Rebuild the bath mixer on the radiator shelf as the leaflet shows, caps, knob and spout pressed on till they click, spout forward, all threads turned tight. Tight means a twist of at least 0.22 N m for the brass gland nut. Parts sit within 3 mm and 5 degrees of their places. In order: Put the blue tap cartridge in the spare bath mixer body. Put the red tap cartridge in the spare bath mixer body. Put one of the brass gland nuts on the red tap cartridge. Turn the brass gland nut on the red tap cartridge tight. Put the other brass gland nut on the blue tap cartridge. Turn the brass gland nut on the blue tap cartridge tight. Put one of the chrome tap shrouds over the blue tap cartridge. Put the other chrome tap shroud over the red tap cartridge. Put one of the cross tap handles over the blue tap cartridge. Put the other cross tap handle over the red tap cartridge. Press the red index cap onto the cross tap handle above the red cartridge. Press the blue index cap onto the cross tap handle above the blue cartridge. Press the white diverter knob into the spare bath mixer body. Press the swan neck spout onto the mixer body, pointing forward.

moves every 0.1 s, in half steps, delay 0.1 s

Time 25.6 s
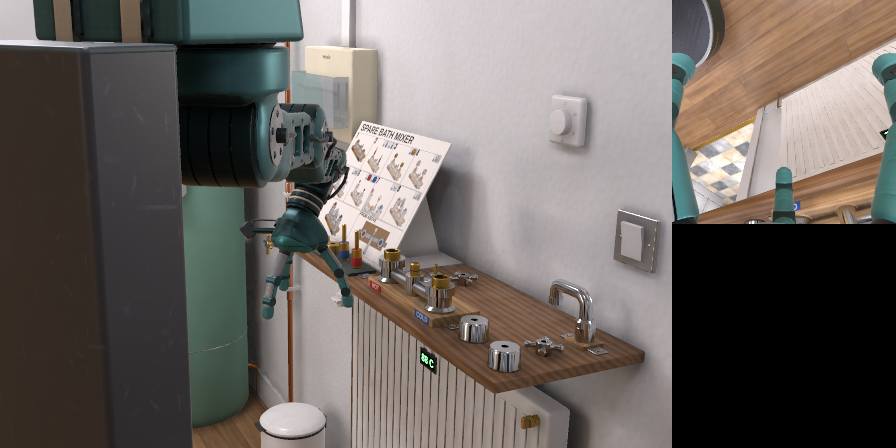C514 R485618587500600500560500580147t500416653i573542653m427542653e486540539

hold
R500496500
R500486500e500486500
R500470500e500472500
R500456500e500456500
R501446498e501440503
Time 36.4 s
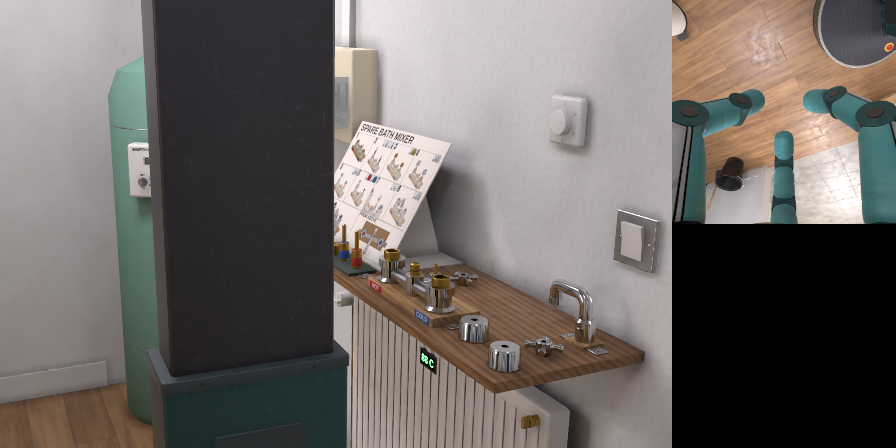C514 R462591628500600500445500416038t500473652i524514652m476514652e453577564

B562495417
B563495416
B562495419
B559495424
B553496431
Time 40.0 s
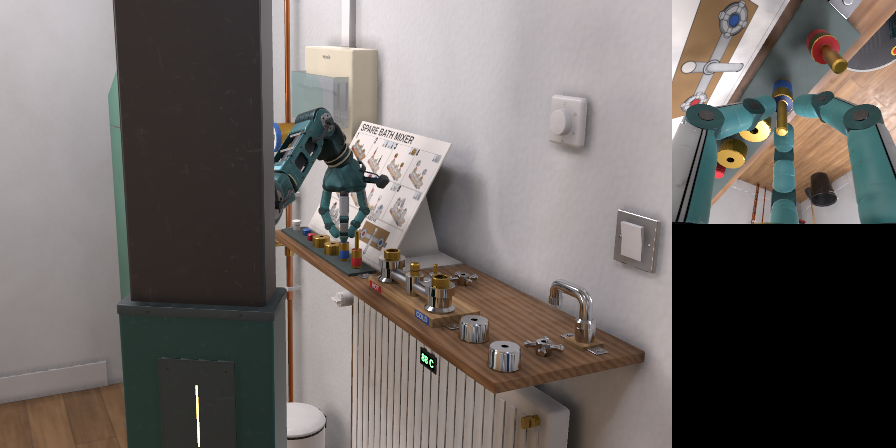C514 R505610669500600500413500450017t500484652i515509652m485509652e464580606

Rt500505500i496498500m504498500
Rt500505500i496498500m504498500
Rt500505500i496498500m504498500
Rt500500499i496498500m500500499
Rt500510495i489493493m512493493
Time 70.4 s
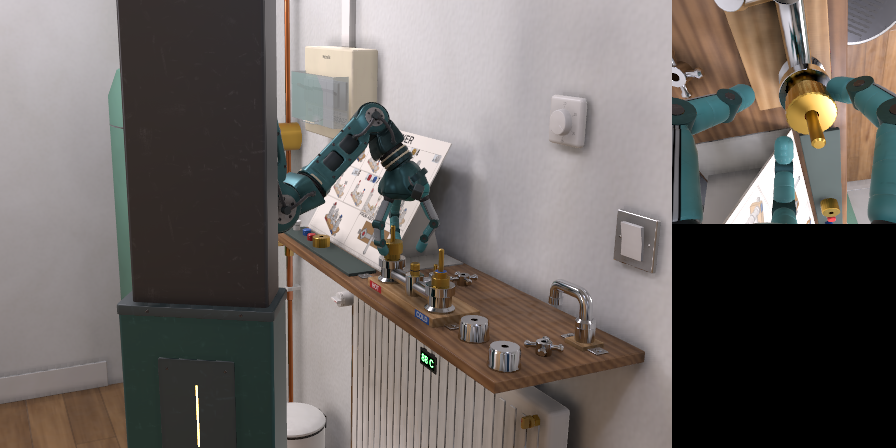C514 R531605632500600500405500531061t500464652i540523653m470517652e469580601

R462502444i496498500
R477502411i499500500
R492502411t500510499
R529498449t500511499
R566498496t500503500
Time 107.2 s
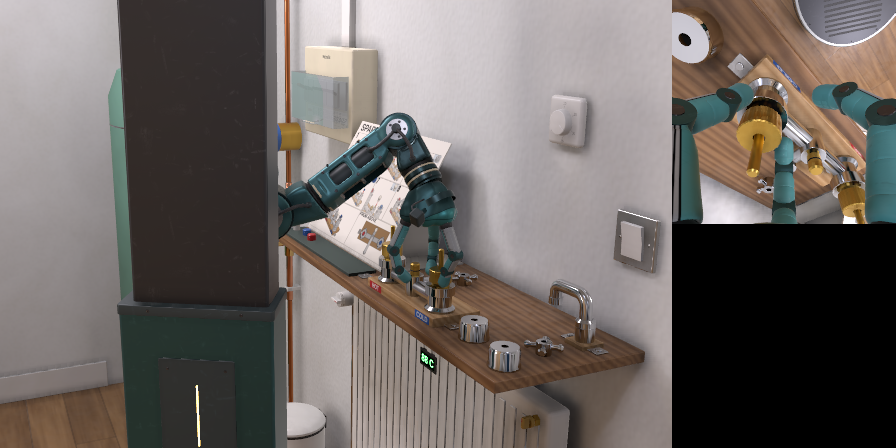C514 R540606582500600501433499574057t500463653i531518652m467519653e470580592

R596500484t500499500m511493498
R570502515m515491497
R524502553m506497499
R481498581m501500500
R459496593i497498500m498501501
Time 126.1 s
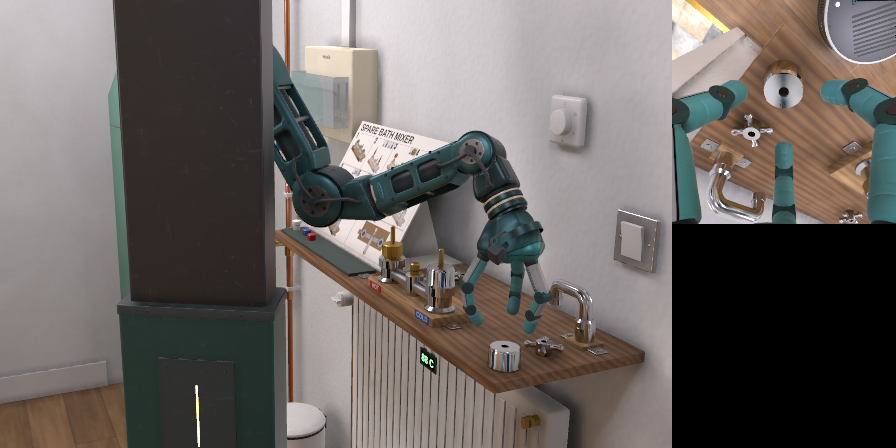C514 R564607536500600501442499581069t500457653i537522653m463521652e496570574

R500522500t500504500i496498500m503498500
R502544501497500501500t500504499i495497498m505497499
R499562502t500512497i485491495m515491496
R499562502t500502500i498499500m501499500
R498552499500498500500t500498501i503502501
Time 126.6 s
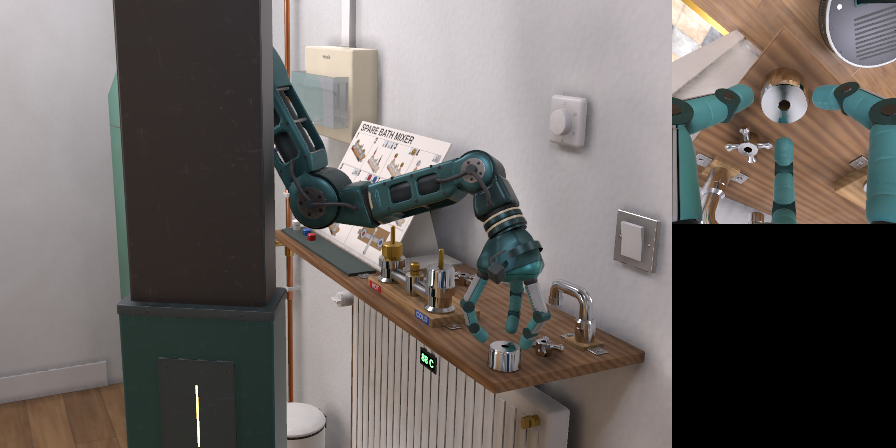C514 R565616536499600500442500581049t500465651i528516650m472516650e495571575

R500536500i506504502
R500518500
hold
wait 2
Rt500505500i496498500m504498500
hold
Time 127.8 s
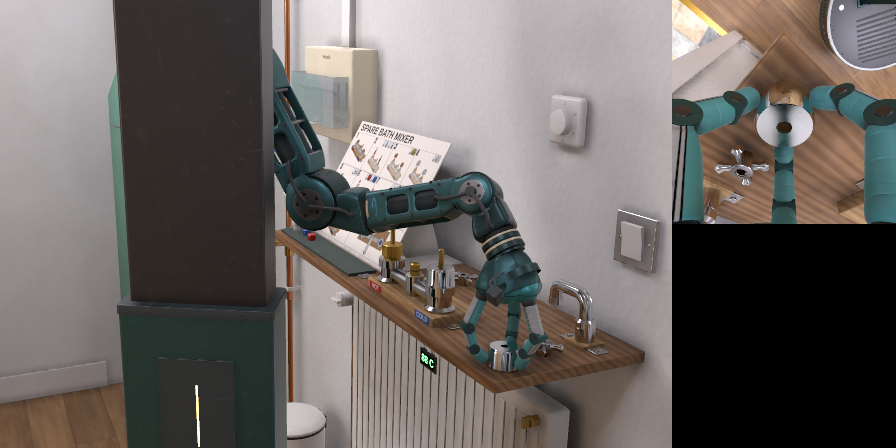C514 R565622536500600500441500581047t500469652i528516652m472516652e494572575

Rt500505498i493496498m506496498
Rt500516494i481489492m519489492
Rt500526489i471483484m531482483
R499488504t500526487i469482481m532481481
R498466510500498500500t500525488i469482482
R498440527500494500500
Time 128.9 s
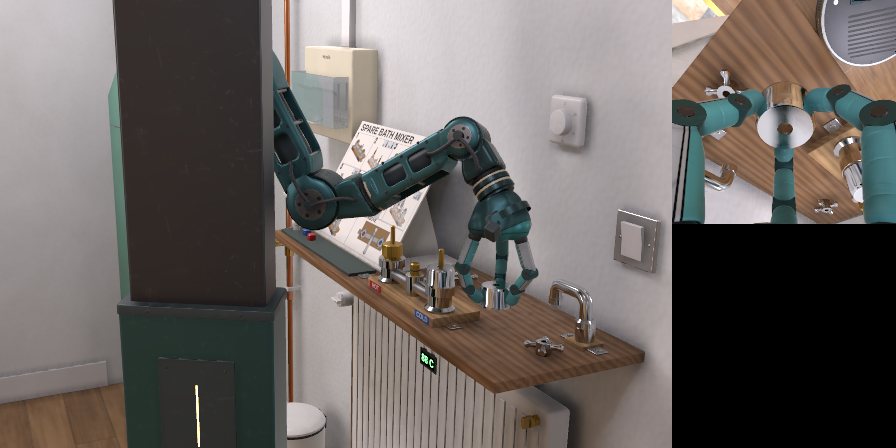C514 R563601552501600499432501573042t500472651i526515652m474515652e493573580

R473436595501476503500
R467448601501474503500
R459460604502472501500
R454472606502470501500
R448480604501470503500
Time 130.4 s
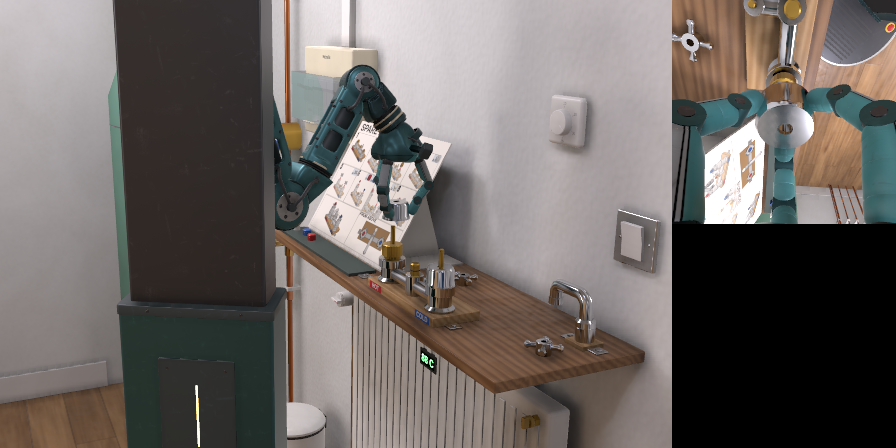C514 R529587625501600499400501499042t500472651i526515652m474515652e475579602

R495550507
R499536502
R500518500t500524489i469483482
Ri469483482
Ri468483482
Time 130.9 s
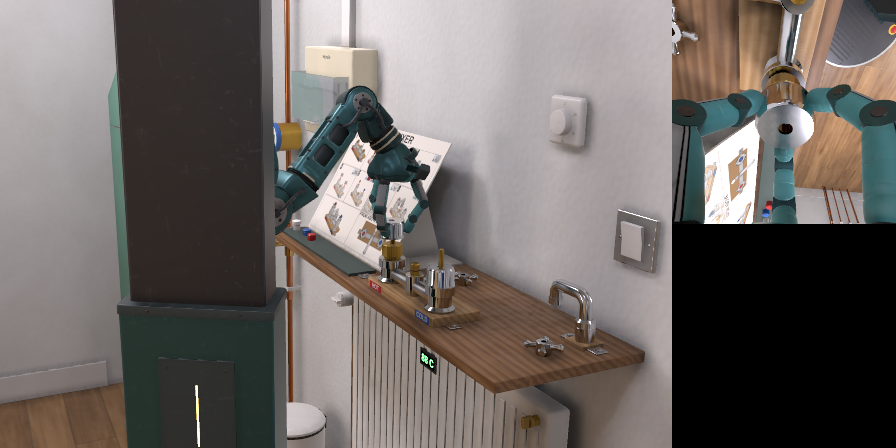C514 R528596627501600500400501496042t500472651i526515652m474515652e468580598

Ri468483482
R503500499i468483482
R504504500i468483482m532482481
R504508500i468484482m532482481
R502510501i468484482m532482481
R500510500i468484482m532482481
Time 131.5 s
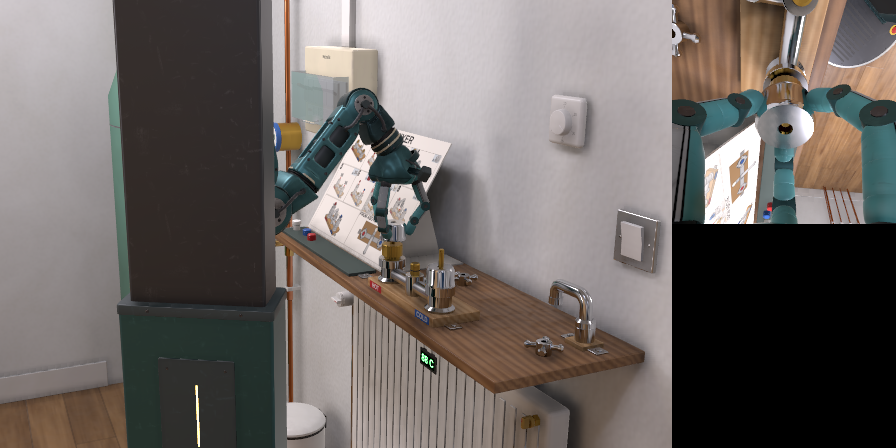C514 R528597627501600500400501496042t500472651i526515652m474515652e467580598

R500510500i468484482m532482481
R498512499i468484482m532482481
R498512499i468484482m532482481
R500512500i468484482m532482481
R500512500i468484482m532482481
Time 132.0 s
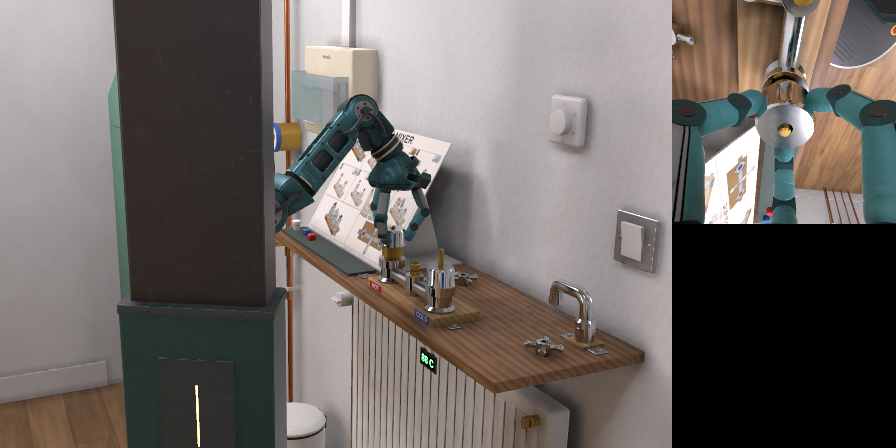C514 R528600627501600500400501496042t500472651i526515652m474515652e466581597

R500512500i468484482m532482481
R500512500i468484482m532482481
R500512500i468484482m532482481
R500512500i468484482m532482481
R500510500i468484482m532482481
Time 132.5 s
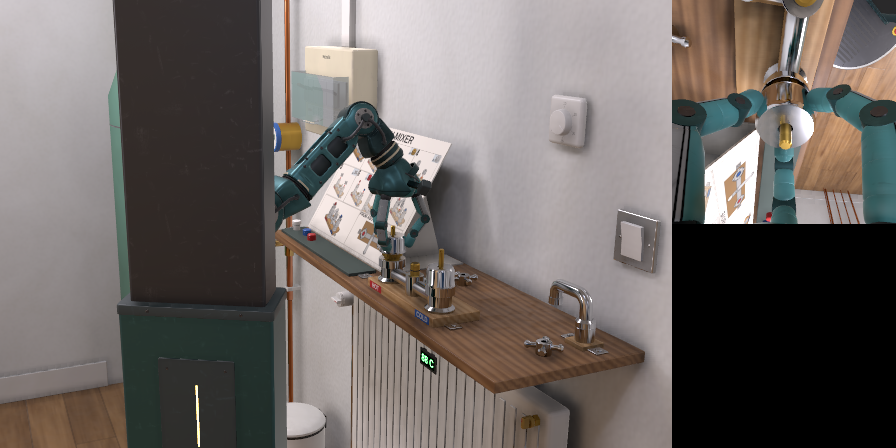C514 R528603627501600500400501496042t500472651i526515652m474515652e464581595

R500510500i468484482m532482481
R498512499i468484482m532482481
R500512500i468484482m532482481
R500510500i468484482m532482481
R500506500i468484482m532482481
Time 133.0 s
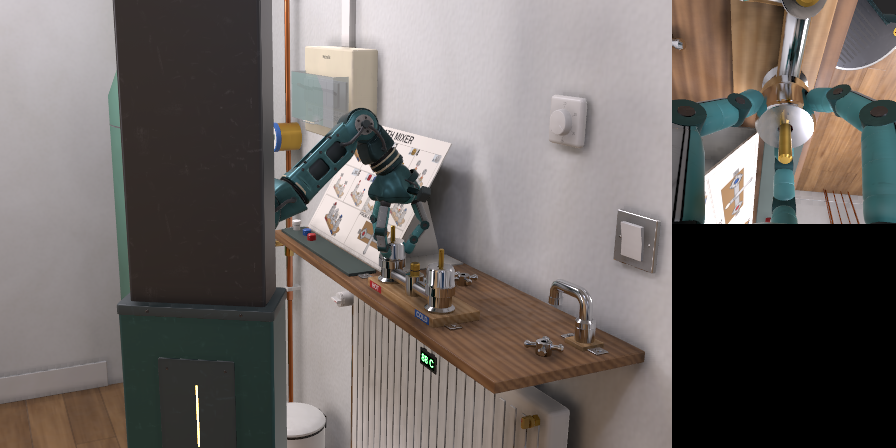C514 R528606627501600500400501496042t500472651i526515652m474515652e463581594

Ri468484482m532483481
Ri468484482m532483481
Ri468484482m532483481
Rt500519492i473487487m527486486
Rt500508497i489495496m511494496
Rt500499500i500500501m500500501
R500502500t500499500i501500500m499500500
Rt500499500i501501500m499501500
Rt500499500i501501500m499501500
Rt500495500i504502500m496502500
Rt500489500i509505500m492505500
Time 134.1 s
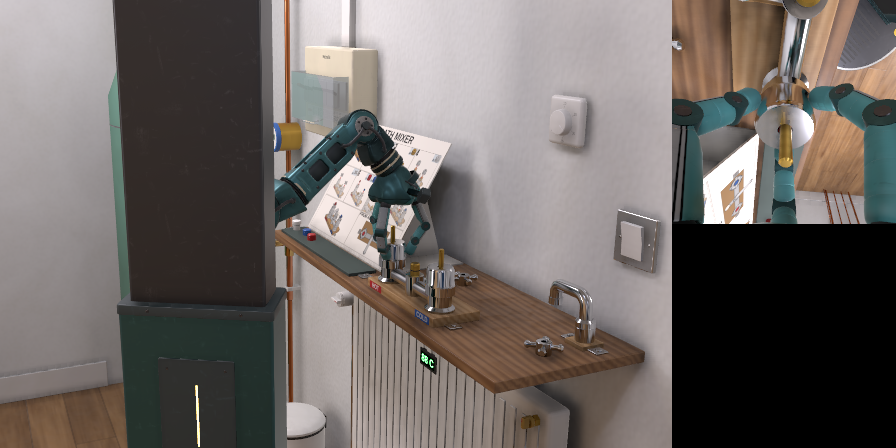C514 R528607627501600500400501496048t500469652i528516652m471517652e462581594

Rt500491500i507504500m493504500
Rm496502500
R500496500
R500476500499500502500
R502454501
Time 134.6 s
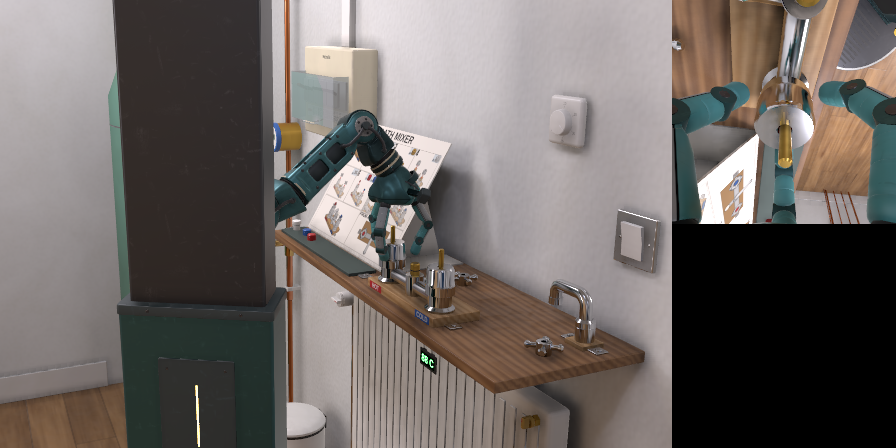C514 R528607627501600500400501496066t500459652i536521652m464521652e462581594

R514448503500506500500
R528456507500514500500
R549474513499522502500
R570494519499530502500
R586514521500536500500
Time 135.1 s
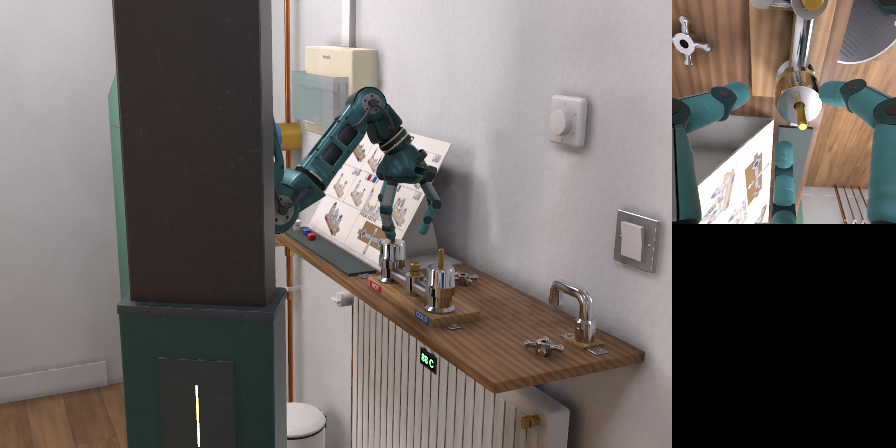C514 R534596628500600500400500505066t500459652i536521652m464521652e472579601

R594528524500540500500
R592538523500540500500
R586544521501538498500
R564546517501532498500
R539544511499524497500
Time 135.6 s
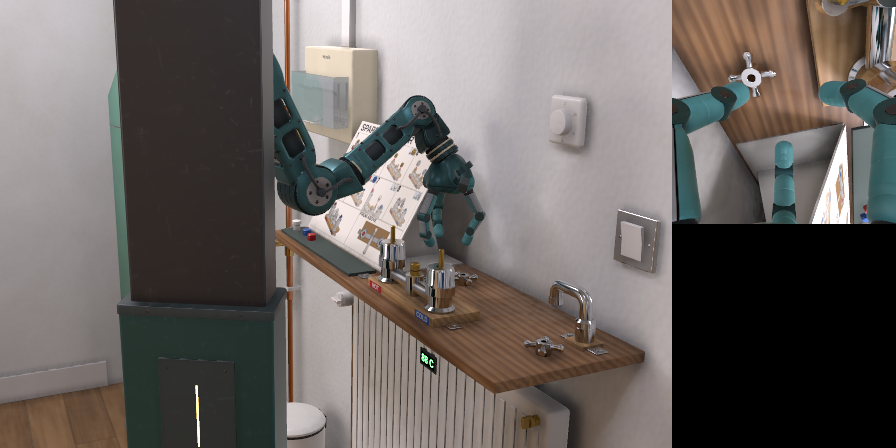C514 R556604634498600500407499538066t500459652i536521652m464521652e489573610

R516528504
R504512501501504498500
hold
R498500499501500498500
hold
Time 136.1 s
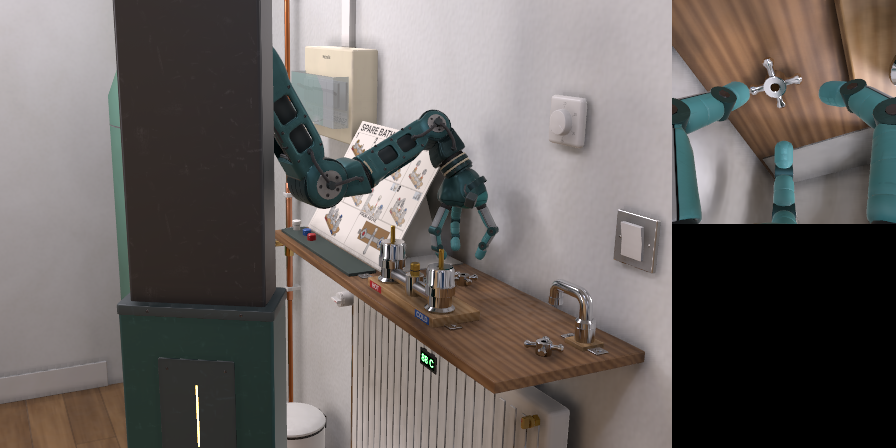C514 R562610635499600500412499548066t500459652i536521652m464521652e492571611

hold
R502518501t500501500i498499500m502499500
R501536503i497498500m503498500
R499550502t500510498i486492496m514492496
R500550500t500503500i498499500m502499500
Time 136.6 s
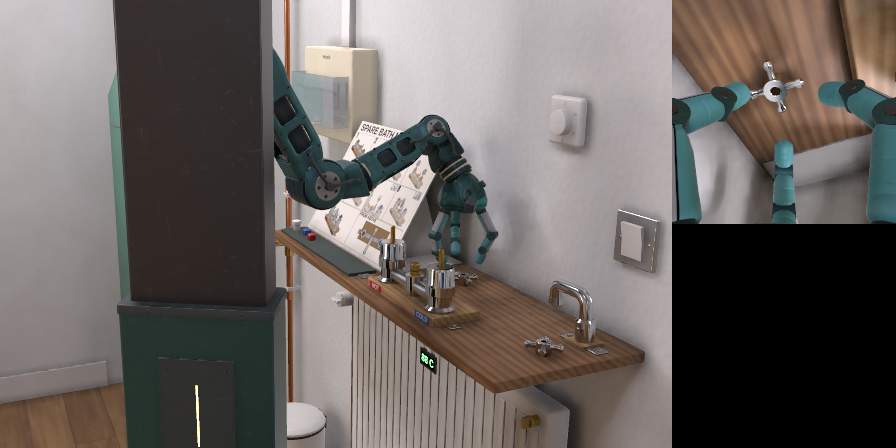C514 R562613635500600500412500548063t500460652i535520652m465520652e491571611

R498542499t500508499i490494498m510494498
R500530500500502500500t500497501i505503502m495503502
R500514500t500497501
R500504500
hold
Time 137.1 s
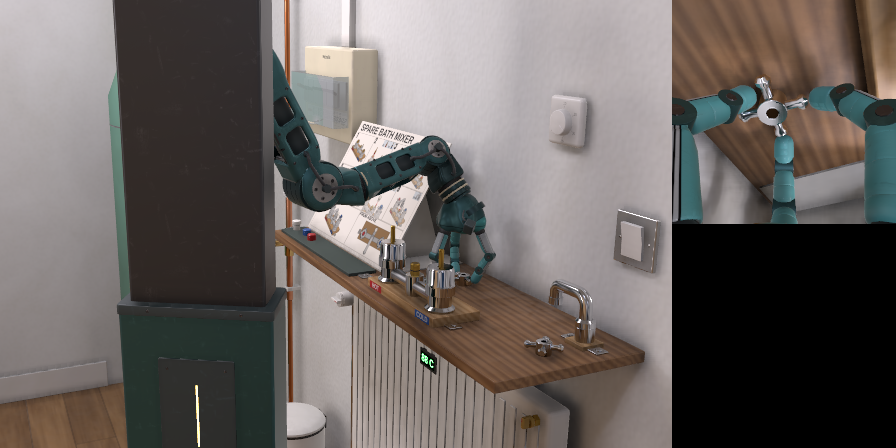C514 R562623635499600500412500548053t500464652i530517652m470517652e490572610

hold
Rt500502500i498499500m502499500
Rt500504500i496498500m504498500
Rt500504500m504498500
Rt500504500i496498500m504498500
Rt500504500i496498500m504498500
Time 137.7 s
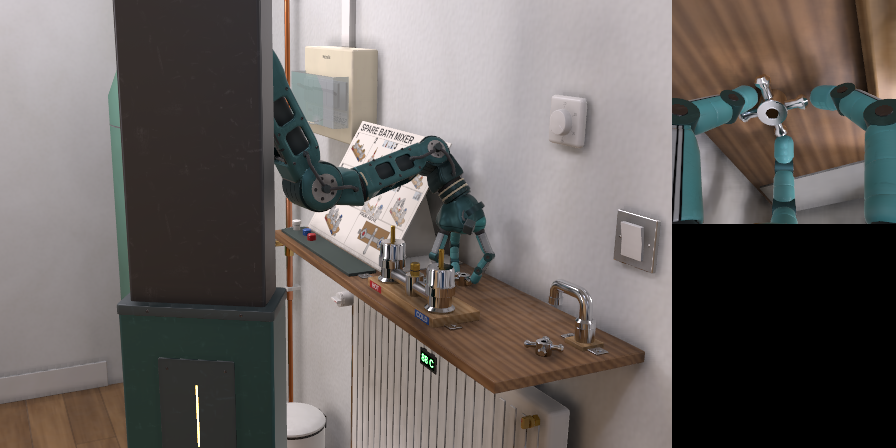C514 R562622635500600500412500548050t500467652i529517652m471517652e490572610

Rt500504500i496498500m504498500
Rt500504500i496498500m504498500
Rt500504499i495497498m505497498
Rt500514495i482490492m518490492
Rt500523489i471483483m529483483
R500498500t500526487i468482480m532482480
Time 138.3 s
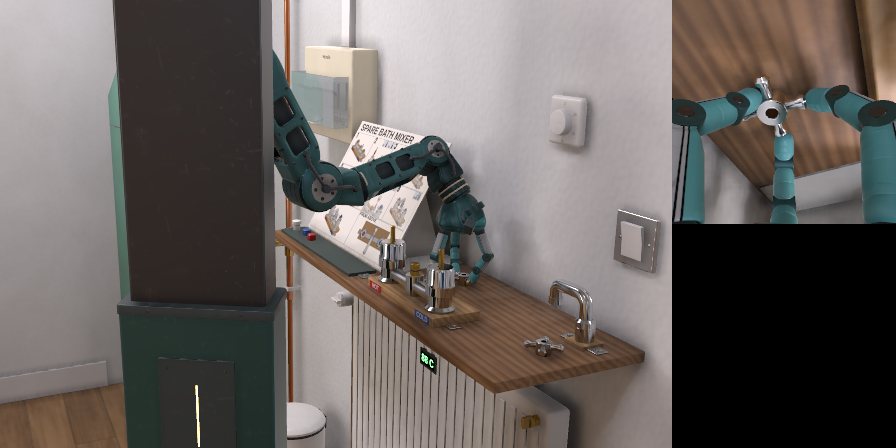C514 R562622635500600500412500548041t500471652i525514652m475515652e490572610

R498480495i470482481m531482481
R495460485i470483482
R486440464500494500500m530482482
R478428442500488500500
R474424425500486500500
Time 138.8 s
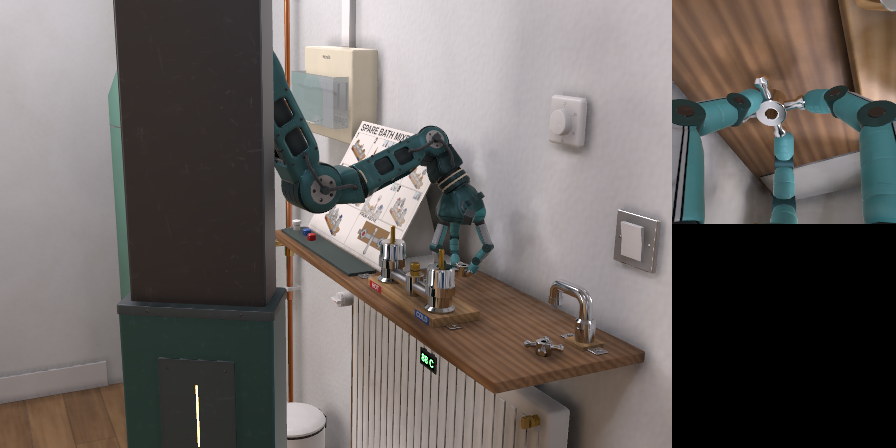C514 R560615632500600500412500547039t500471652i524514651m476514651e489573609

R471426420500488500500
R468430417499490502500
R468432417499490502500
R468436412
R467442410497494501500
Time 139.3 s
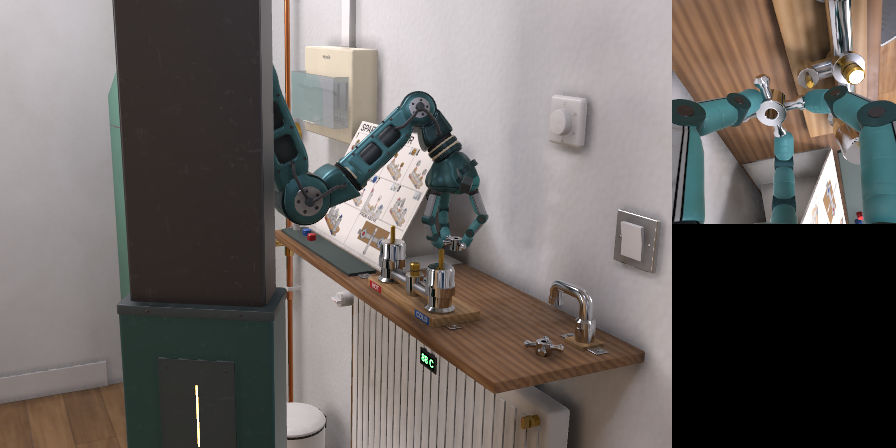C514 R553597612500600501407500537039t500471652i524514651m476514651e485576600

R465458409
R468476412499500502500
R474496430
R482508452
R491510475
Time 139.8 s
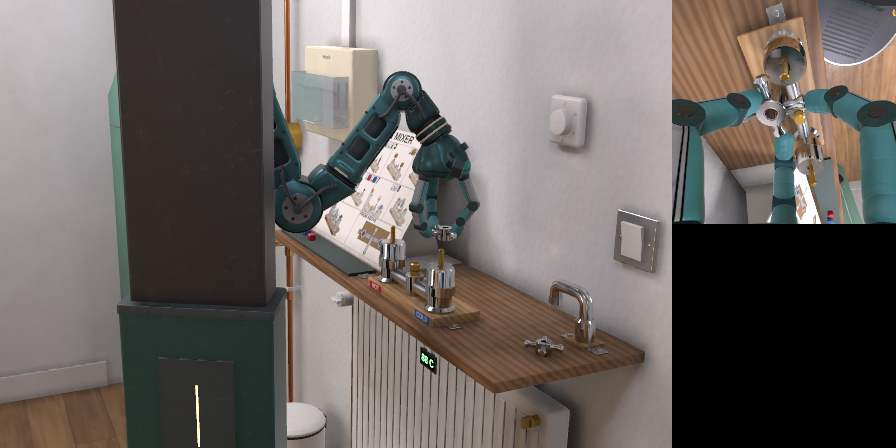C514 R545588590500600500407500536039t500471652i524514651m476514651e483577593

hold
hold
hold
hold
R499504502
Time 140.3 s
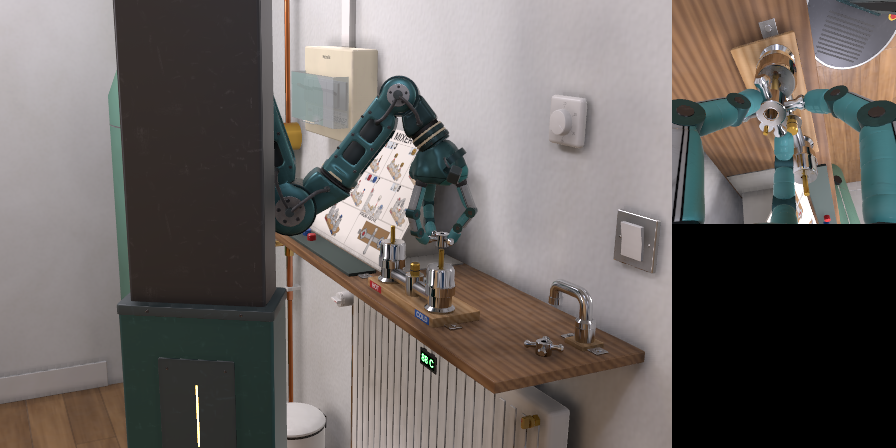C514 R544589587499600500407499536039t500471652i524514651m476514651e481578591

R499508502
R497510501
R498510499
R500512500i471482482m530481482
R500512500i471482482m529481482
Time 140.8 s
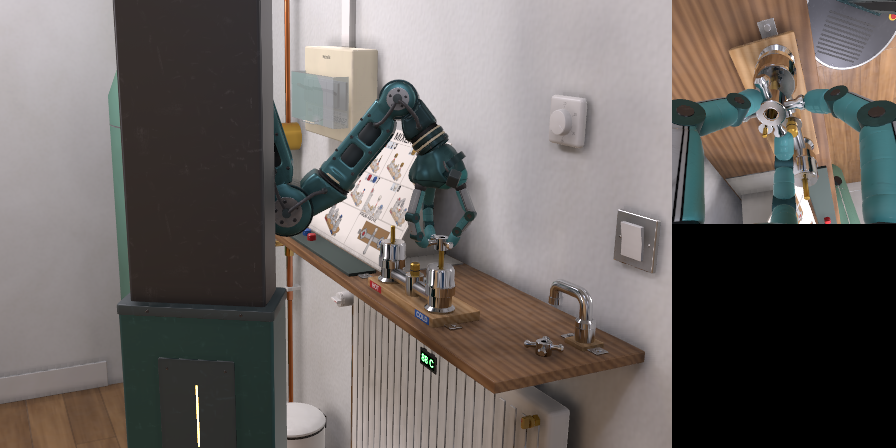C514 R543591587499600500407500536039t500471652i524514651m476514651e479578591

R499512502i471482482m529481482
R499512502i471482482m529481482
R500512500i471482482m529481482
R500512500i471482482m529481482
R499510502i471482482m529481482
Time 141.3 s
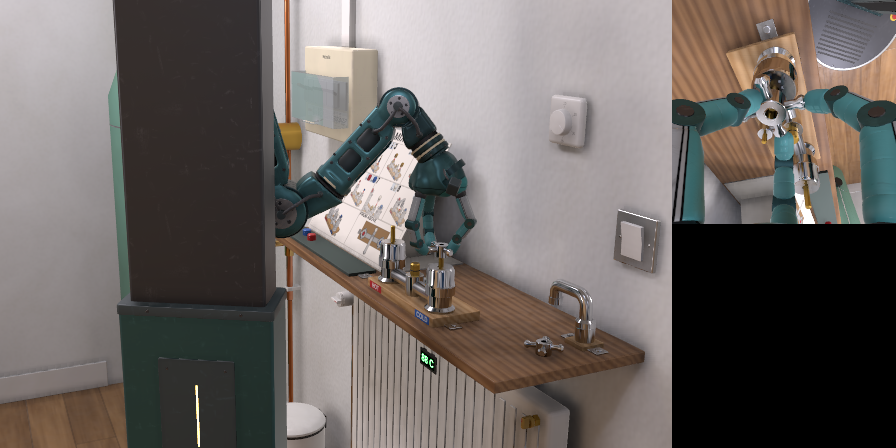C514 R543594587499600500407499536039t500471652i524514651m476514651e477579591

R499510502i471481482m529481482
R500512500i471481482m529481482
R500512500i471481482m529481482
R499512502i471481482m529481482
R499512502i471481482m529481482
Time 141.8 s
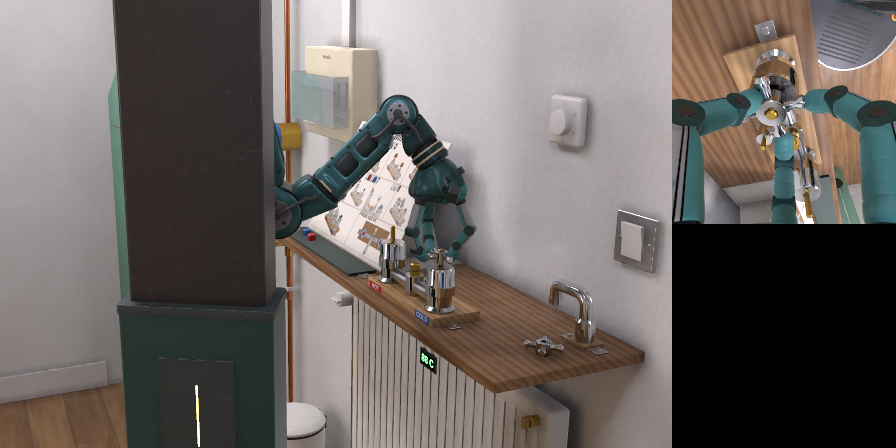C514 R543597587499600500407499536039t500471652i524514651m476514651e475579591

R500510500i471481482m529481482
R500506500i471481482m529481482
Ri471481483m529481483
Ri471481483m529481483
R500504500500500500500i471481483m529481483
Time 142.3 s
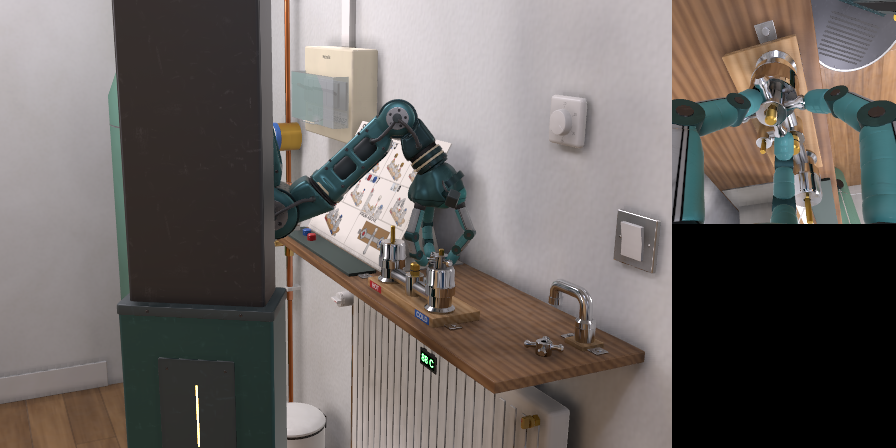C514 R543599587500600500407500536039t500471651i524514651m476514651e474580591

Ri471481483m529481483
Ri471481483m529481483
R500500500500500500500i471481483m529481483
Ri471481483m529481483
Ri471481483m529481483
Ri471481483m529481483
R500500500i471481483m529480483
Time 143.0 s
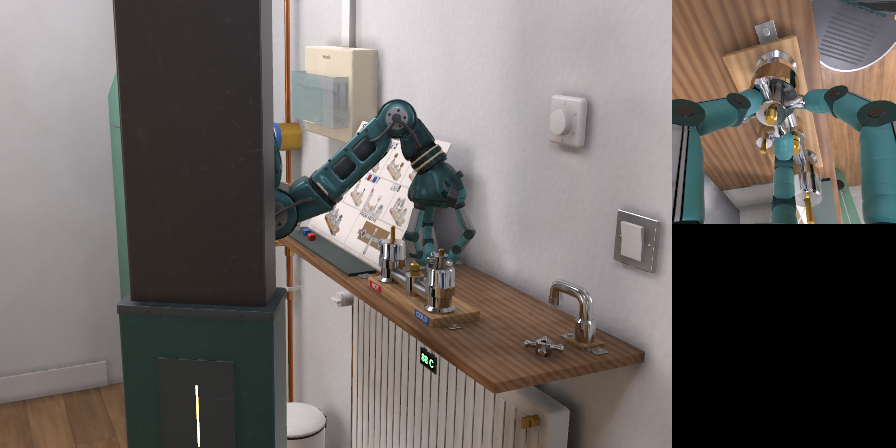C514 R543599587500600500407500536039t500471651i524514651m476514651e473580591

Ri472481483m529480483
Ri472481483m529480482
Ri472481483m529480482
Rt500525489i473481484m527481484
Rt500512496i486490494m514490494
R500502500t500499500i500500501m501500500
R500504500i501500500m499500500
Rt500499500i501501500m499501500
Rt500499500i501501500m499501500
Rt500497500i502501500m498501500
Rt500490500i509505500m491505500
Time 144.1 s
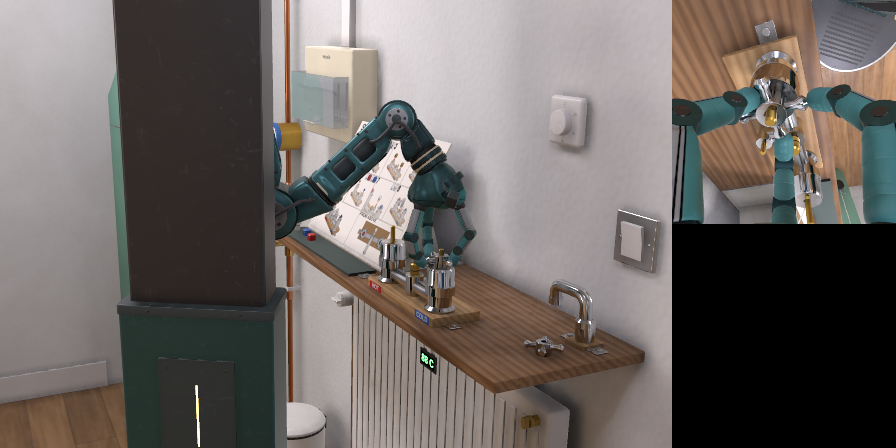C514 R543599587500600500407500536045t500468652i527515652m473515652e473580591

Ri509505500m491505500
hold
hold
R500486500
R500468500
